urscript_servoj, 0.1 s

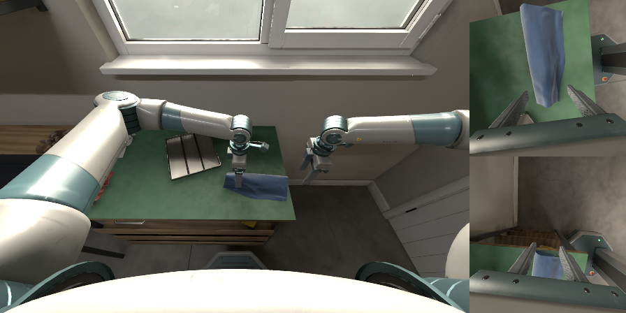R joints 93 56 -116 122 -102 70 -19, 486 -304 101, 0 0 -100, -100 6 0, 60. L joints 82 14 -101 108 78 -80 2, 494 -19 96, 0 0 -100, -100 5 0, 102. Torso joints 770. Base. Head 0 52. Camera 131 -2 688, 61 0 -79, 0 -100 0
servoj([1.6220, 0.9842, -2.0187, 2.1350, -1.7773, 1.2156, -0.3269]) # right
rq_move(135) # right
servoj([1.4286, 0.2511, -1.7588, 1.8833, 1.3659, -1.4039, 0.0381]) # left
rq_move(52) # left
set_torso([0.770])
set_base([0.000, 0.000, 0.0000])
set_head([0.0010, 0.9079])

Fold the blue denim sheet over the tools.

servoj([1.6274, 1.0331, -2.0221, 2.1318, -1.7733, 1.2161, -0.3804]) # right
rq_move(138) # right
servoj([1.4231, 0.2196, -1.7517, 1.8614, 1.3671, -1.4031, 0.0463]) # left
rq_move(49) # left
set_base([0.000, 0.000, 0.0001])
set_head([0.0038, 0.9071])
